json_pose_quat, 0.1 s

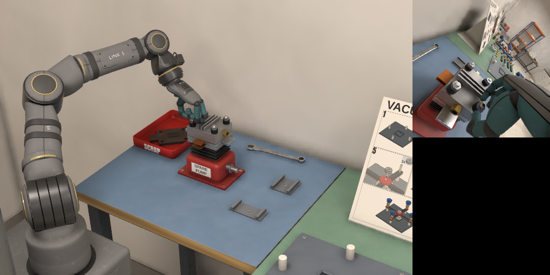R 522 -25 978, 0 0 -100, -12 -99 0, 12, tips 14 22 90, 15 57 92, 6 37 63. Camera -676 -940 1847, 69 50 -52, 57 -82 -4
{"arm": {"position": [0.522, -0.025, 0.978], "rotation": [0.001, 0.998, -0.061, -0.001], "gripper": 0.012, "thumb": [0.014, 0.022, 0.090], "index": [0.015, 0.057, 0.092], "middle": [0.006, 0.037, 0.063]}}

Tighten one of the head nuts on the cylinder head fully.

{"arm": {"position": [0.524, -0.026, 0.995], "rotation": [0.002, 0.999, -0.033, -0.001], "index": [0.014, 0.057, 0.091]}}
